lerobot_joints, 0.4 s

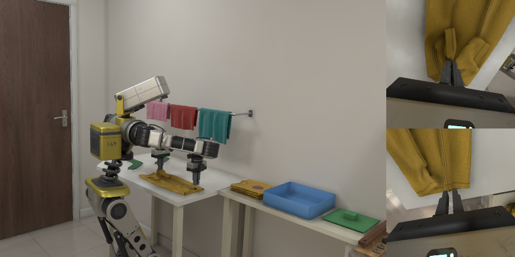R joints 80 44 -95 113 78 -82 -30, 390 -157 53, 0 0 -100, 99 16 0, 11. L joints 69 48 -83 125 74 -90 -5, 337 155 65, 0 0 -100, -99 -16 0, 4. Torso joints 397. Base. Camera -672 -1644 649, 56 81 -16, 83 -56 4
{"right_j1.pos": 79.9, "right_j2.pos": 44.3, "right_j3.pos": -95.4, "right_j4.pos": 112.7, "right_j5.pos": 78.4, "right_j6.pos": -81.6, "right_j7.pos": -29.8, "right_grip.pos": 10, "left_j1.pos": 69.0, "left_j2.pos": 48.2, "left_j3.pos": -83.3, "left_j4.pos": 125.2, "left_j5.pos": 73.6, "left_j6.pos": -90.4, "left_j7.pos": -4.9, "left_grip.pos": 3, "t1.pos": 396.9, "forward.pos": 0.0, "left.pos": 0.0, "turn_left.pos": 0.0}

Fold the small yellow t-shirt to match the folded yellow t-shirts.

{"right_j1.pos": 80.0, "right_j2.pos": 44.3, "right_j3.pos": -95.3, "right_j4.pos": 112.8, "right_j5.pos": 78.5, "right_j6.pos": -81.8, "right_j7.pos": -29.8, "right_grip.pos": 10, "left_j1.pos": 66.3, "left_j2.pos": 48.6, "left_j3.pos": -88.0, "left_j4.pos": 129.2, "left_j5.pos": 68.0, "left_j6.pos": -87.4, "left_j7.pos": -0.3, "left_grip.pos": 3, "t1.pos": 395.7, "forward.pos": 0.0, "left.pos": 0.0, "turn_left.pos": 0.0}
